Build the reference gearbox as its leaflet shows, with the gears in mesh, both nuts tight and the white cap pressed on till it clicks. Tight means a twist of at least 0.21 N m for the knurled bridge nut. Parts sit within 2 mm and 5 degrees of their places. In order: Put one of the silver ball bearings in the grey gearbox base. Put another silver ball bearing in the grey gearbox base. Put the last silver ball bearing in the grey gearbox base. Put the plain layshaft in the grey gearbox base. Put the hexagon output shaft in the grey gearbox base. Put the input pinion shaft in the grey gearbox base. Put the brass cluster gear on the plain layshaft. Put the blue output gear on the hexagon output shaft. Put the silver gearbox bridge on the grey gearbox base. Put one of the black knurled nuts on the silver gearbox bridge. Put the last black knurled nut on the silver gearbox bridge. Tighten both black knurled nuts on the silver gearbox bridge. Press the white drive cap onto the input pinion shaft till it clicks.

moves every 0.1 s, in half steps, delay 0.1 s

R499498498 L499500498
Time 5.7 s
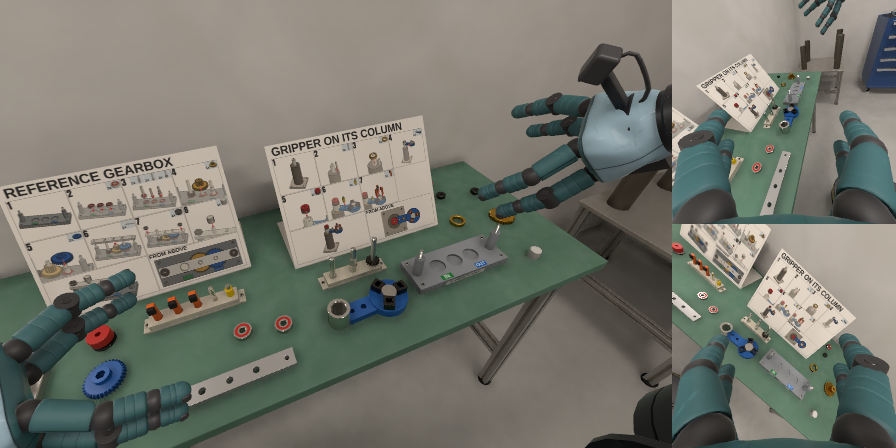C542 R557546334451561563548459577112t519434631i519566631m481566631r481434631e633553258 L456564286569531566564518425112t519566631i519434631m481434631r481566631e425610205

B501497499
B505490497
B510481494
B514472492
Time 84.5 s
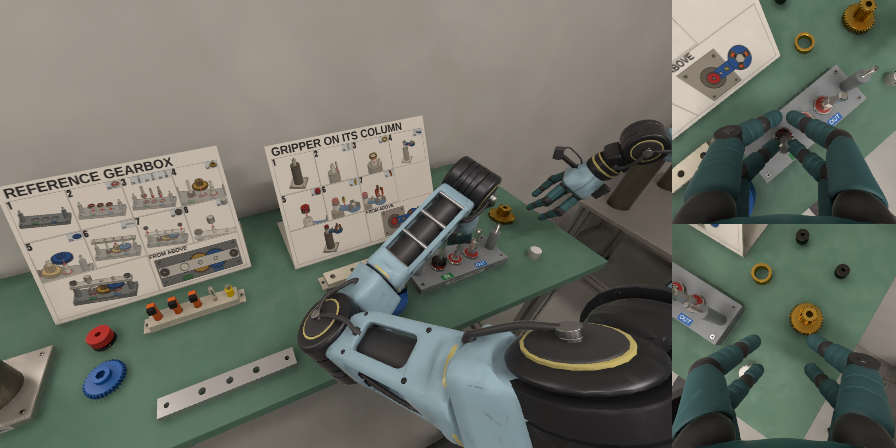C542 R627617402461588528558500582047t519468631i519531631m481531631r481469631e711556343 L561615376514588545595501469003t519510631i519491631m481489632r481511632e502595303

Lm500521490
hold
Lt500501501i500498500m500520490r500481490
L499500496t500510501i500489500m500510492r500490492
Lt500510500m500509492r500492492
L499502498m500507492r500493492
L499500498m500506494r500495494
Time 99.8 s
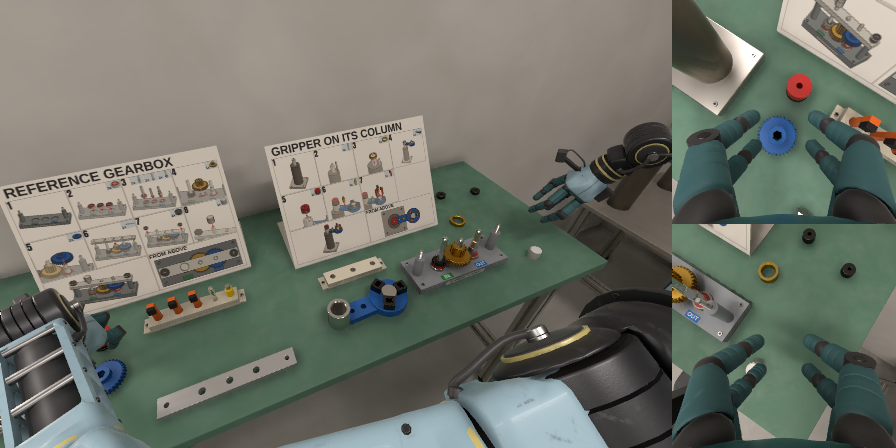C542 R626617398460587528557500582039t519472631i519528631m481528631r481472631e712555342 L391624313459586529555499583049t519533631i519467631m481467631r481533631e476566251

hold
L498506501
hold
hold
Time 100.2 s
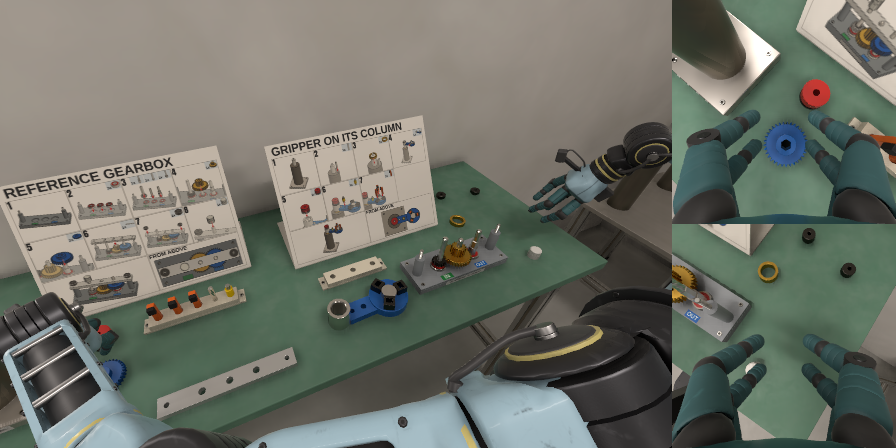C542 R627617398460587528557500582039t519472631i519528631m481528631r481472631e712555342 L387627312456586524548499588049t519533631i519467631m481467631r481533631e476571257

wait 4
R502498499
hold
L506498500
hold
hold
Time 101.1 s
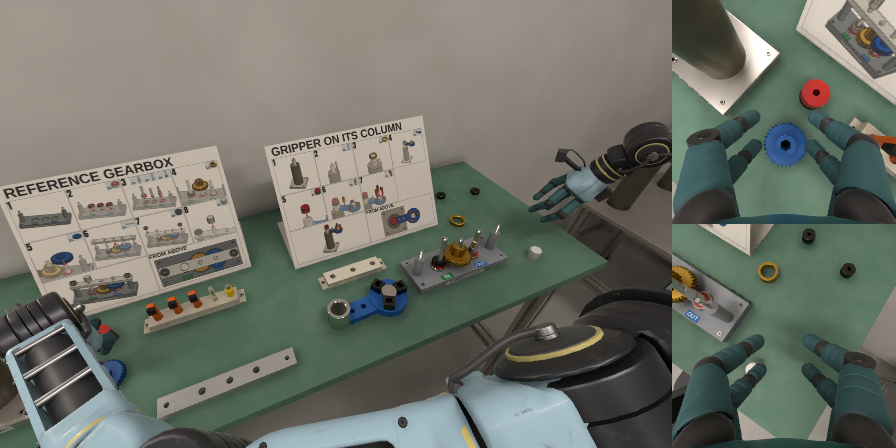C542 R627617399460587528557500582039t519472631i519528631m481528631r481472631e712555342 L387627312456586524547500588049t519533631i519467631m481467631r481533631e476571257

hold
hold
L504506499500488500500
L504514499500474500500
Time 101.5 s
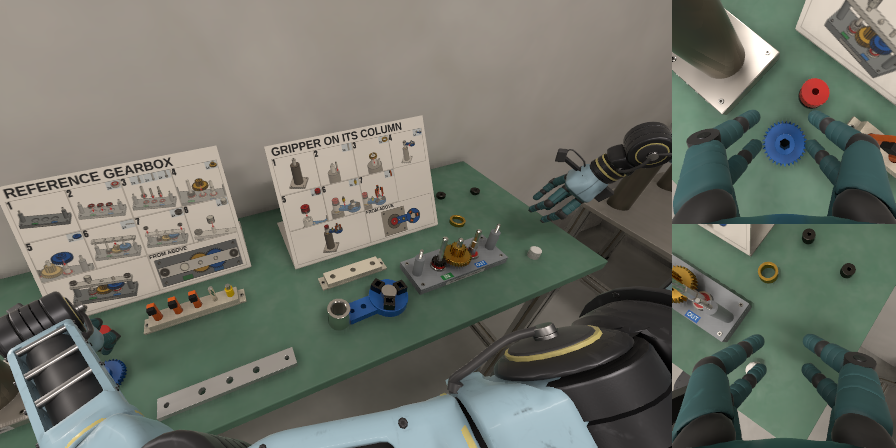C542 R627617399460587528557500582039t519472631i519528631m481528631r481472631e712555342 L388627312456586524547500588049t519533631i519467631m481467631r481533631e476571257

L506522498498464501500
L506524498499462503500
L506522498499468503500
L504518499501478502500
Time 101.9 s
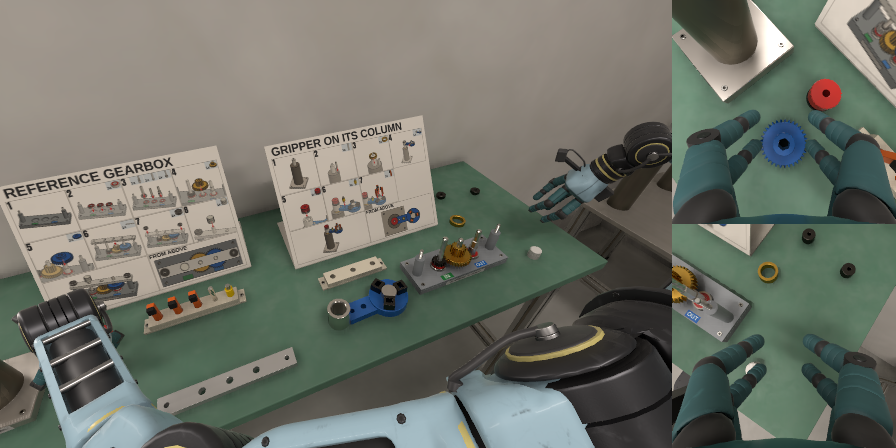C542 R627617399460587528557500582039t519472631i519528631m481528631r481472631e712555342 L388631312452586515530500595049t519533631i519467631m481467631r481533631e476572258

L504518499
L504516499500496500500t500495500i500504500m500505500r500495500
L502516499t500495499i500508499m500507499r500492499
L502514499t500496500i500504500m500504500r500496500
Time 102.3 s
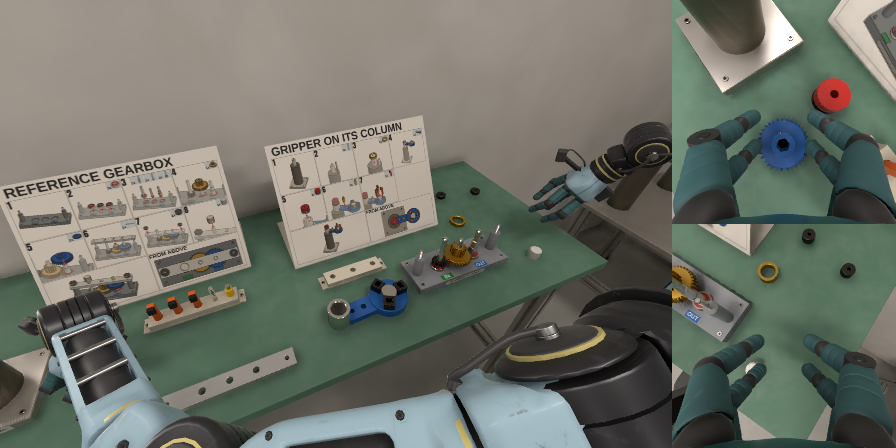C542 R627617399460587528557500582039t519472631i519528631m481528631r481472631e712555342 L388634311451586512523500597046t519531631i519469631m481469631r481531631e476574260

Lt500494499i500509498m500509499r500491498
Lt500489498i500517496m500516497r500484496
L503502497t500491500i500510500m500509500r500490500
L503502497t500490501i500509501m500503501r500491501
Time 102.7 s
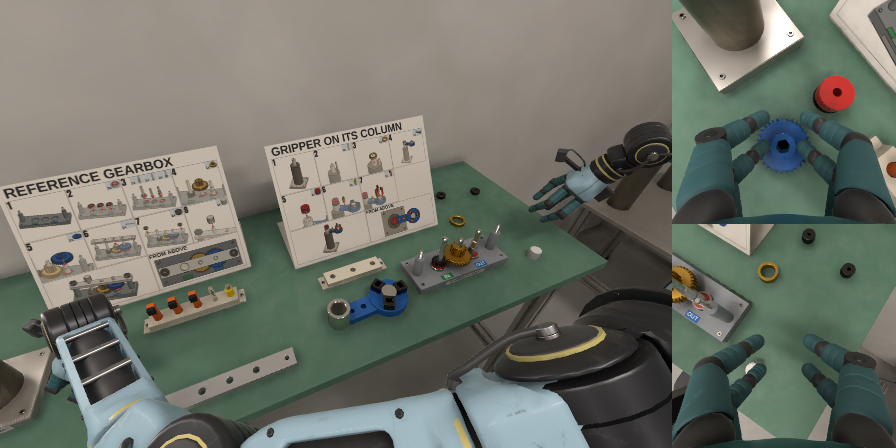C542 R627617399460587528557500582039t519472631i519528631m481528631r481472631e712555342 L388635312451586512523500597024t519521630i519481629m481479630r481521629e477575261

Lt500501501i500500501m500503500r500497500
L501502497t500496498i500509496m500515495r500486495
L499502498t500490494i500519490m500525489r500477489
Lt500487494i500521489m500528488r500474488
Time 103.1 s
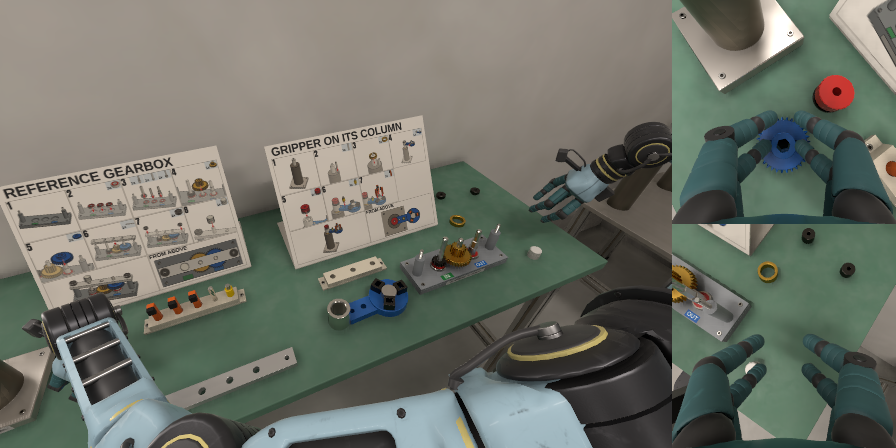C542 R627617399460587528557500582039t519472631i519528631m481528631r481472631e712555342 L389635312451586512523500597013t519517630i519488629m481479631r481520631e477575260

Li500514493m500527488
Lt500496498i500506496
Li500505497
hold
Li500506497
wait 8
L514482503500508500500
L532464509500518500500
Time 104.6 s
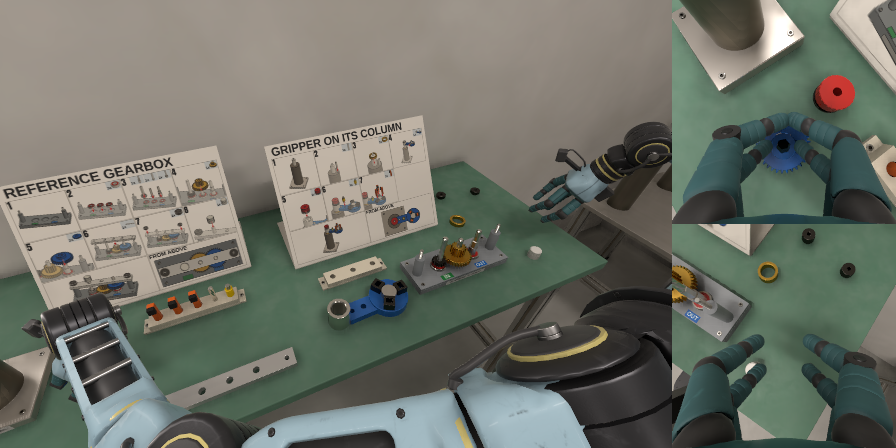C542 R627617399460587528557500582039t519472631i519528631m481528631r481472631e712555342 L389635312451586512524500597000t519510626i519498624m481480630r481519630e477575261

L564452520501530502500
L597448532500538500500
L622454542500542500500
L635462547499544498500
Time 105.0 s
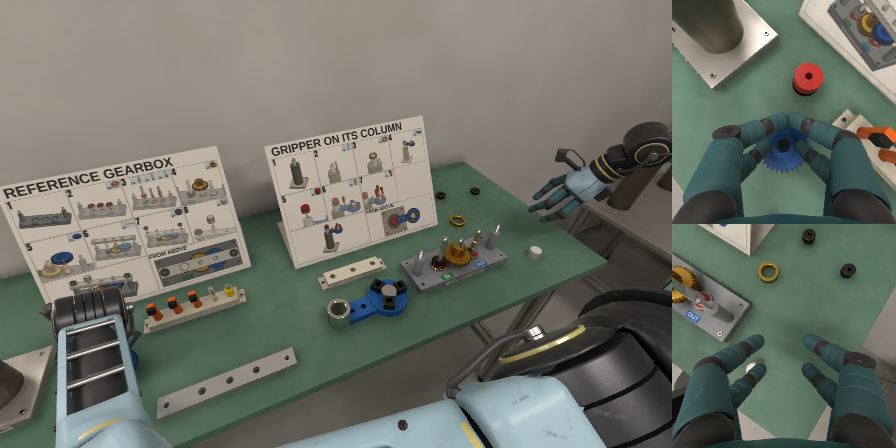C542 R626617398460587528557500582039t519472631i519528631m481528631r481472631e712555342 L398628315452585519538501592000t519510626i519498624m481480630r481519630e476567251

L640470548499546496500
L639474546500546494500
L638476544500546496500
L638474544500544496500
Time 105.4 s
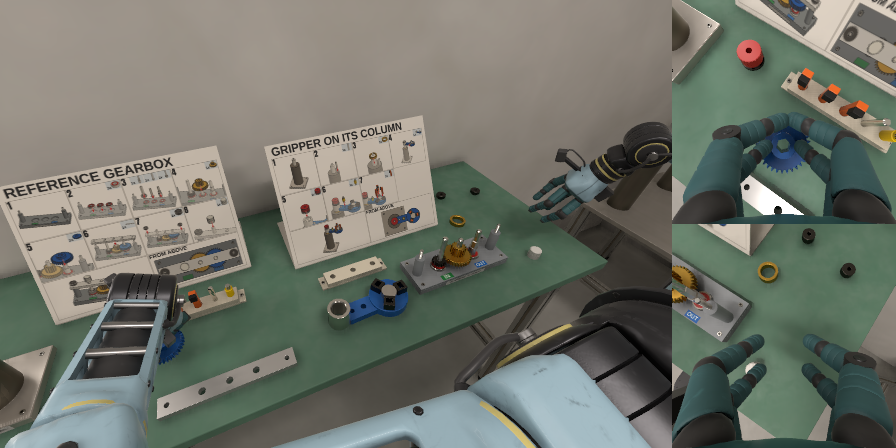C542 R627617399460587528557500582039t519472631i519528631m481528631r481472631e712555342 L420623323458586530560501580000t519510626i519498624m481480630r481519630e476548245

L638474544500544496500
L637474546499544498500
L635474547499546498500e507482491
L635474547499546498500
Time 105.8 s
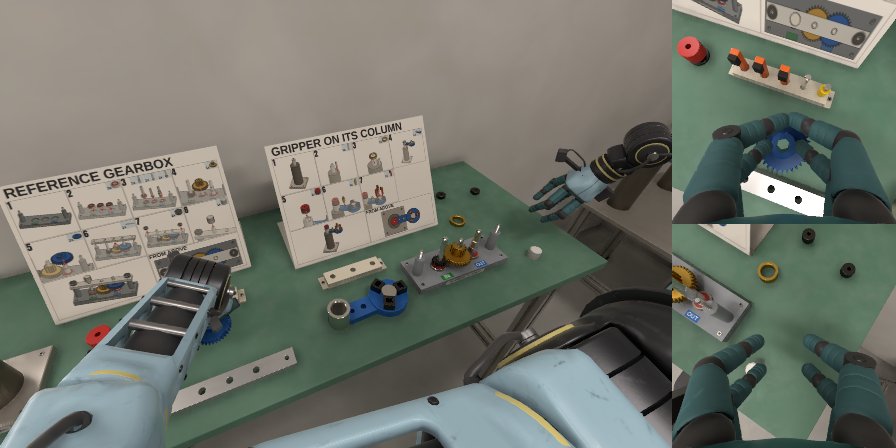C542 R627617399460587528557500582039t519472631i519528631m481528631r481472631e712555342 L442620331467586539577501563000t519510626i519498624m481480630r481519630e478538244

L635474547501546497500
L635472547501546497500
L635472547502546499500
L635472547502546499500
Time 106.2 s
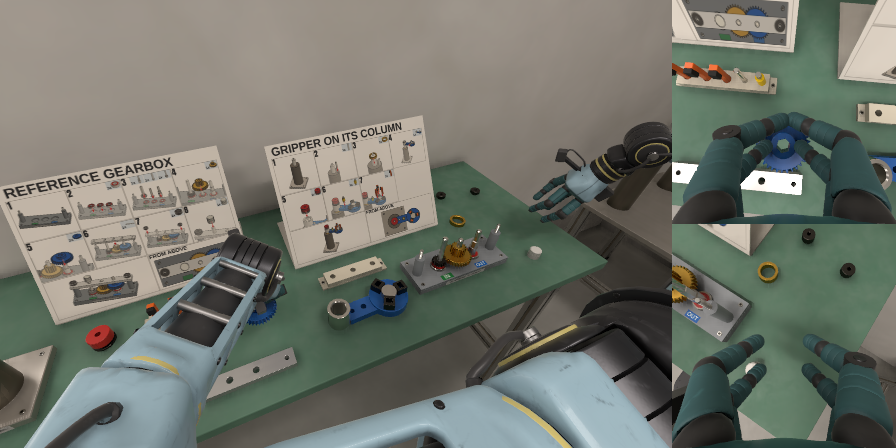C542 R627617399460587528557500582039t519472631i519528631m481528631r481472631e712555342 L464616338478586545591501542000t519510626i519498624m481480630r481519630e479538243

L636474549502546499500
L633474548501544497500
L631474549501544497500
L631474547502544499500
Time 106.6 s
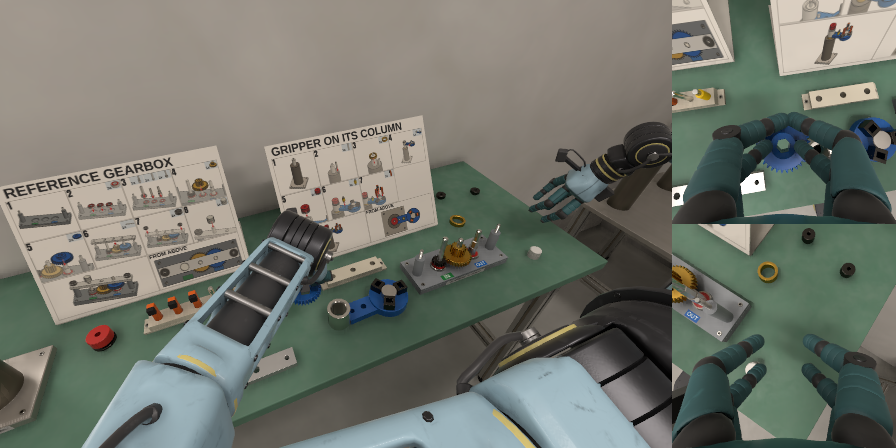C542 R627617399460587528557500582039t519472631i519528631m481528631r481472631e712555342 L483613345489586549598501521000t519510626i519498624m481480630r481519630e476548245

L631474547502544499500
L631472549500544500500
L634472550500546500500
L634472550500546500500
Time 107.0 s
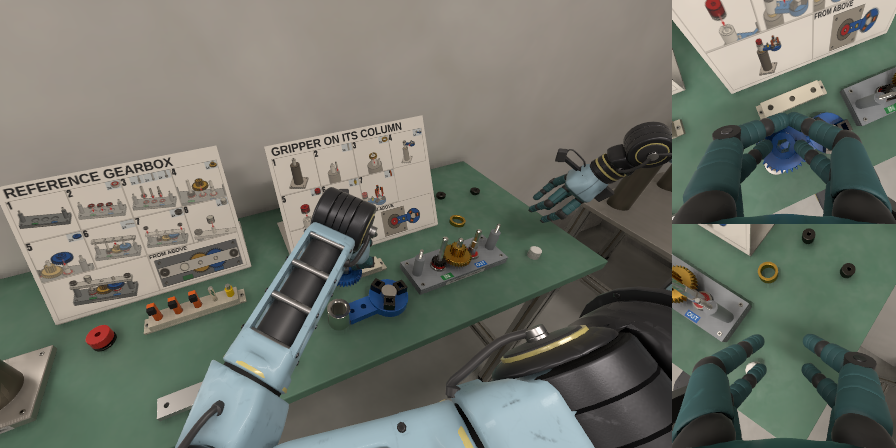C542 R627617399460587528557500582039t519472631i519528631m481528631r481472631e712555342 L507608354503586550600500494000t519510626i519498624m481480630r481519630e477574255

L636474549502546499500
L633474548502544499500
L633474548502544499500
L633472546502544499500
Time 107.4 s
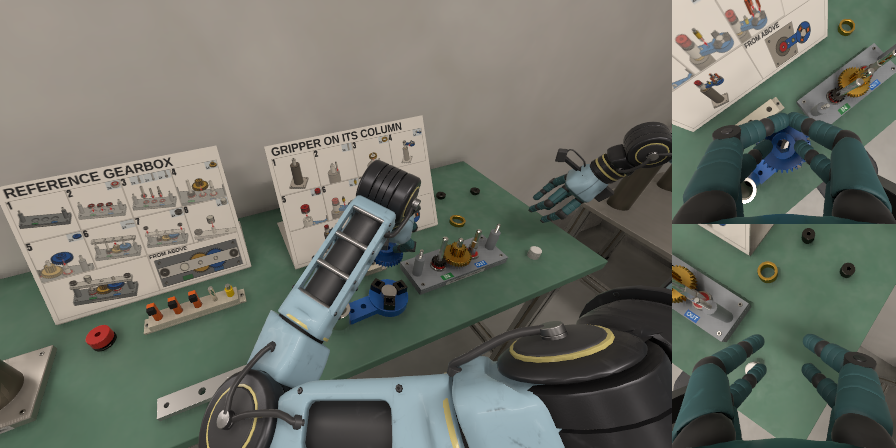C542 R627617399460587528557500582039t519472631i519528631m481528631r481472631e712555342 L529605362515586548595500469000t519510626i519498624m481480630r481519630e482586274

L633474546502544499500
L633474546502544499500
L633478546500544500500e568502611
L633482548500544500500e574498604
